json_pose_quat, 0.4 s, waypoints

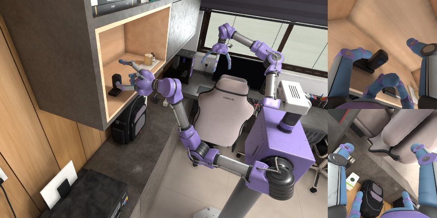R 432 -662 -26, 0 0 -100, 0 100 0, 195, tips 0 -110 179, 109 0 179, 0 109 179, -109 0 179. L 849 80 82, 97 -16 -17, 17 -3 99, 52, tips 0 97 179, 52 0 179, 0 26 113, -52 0 179. Camera 407 852 566, 22 -77 -60, -94 -33 8
{"right": {"position": [0.432, -0.662, -0.026], "rotation": [0.000, 0.000, 1.000, 0.000], "gripper": 0.195, "thumb": [0.000, -0.110, 0.179], "index": [0.109, 0.000, 0.179], "middle": [0.000, 0.109, 0.179], "ring": [-0.109, 0.000, 0.179]}, "left": {"position": [0.849, 0.080, 0.082], "rotation": [0.491, 0.583, 0.496, 0.415], "gripper": 0.052, "thumb": [0.000, 0.097, 0.179], "index": [0.052, 0.000, 0.179], "middle": [0.000, 0.026, 0.113], "ring": [-0.052, 0.000, 0.179]}}

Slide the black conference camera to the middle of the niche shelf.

{"left": {"position": [0.879, 0.084, 0.079], "rotation": [0.458, 0.566, 0.533, 0.431], "index": [0.053, 0.000, 0.179], "ring": [-0.053, 0.000, 0.179]}}
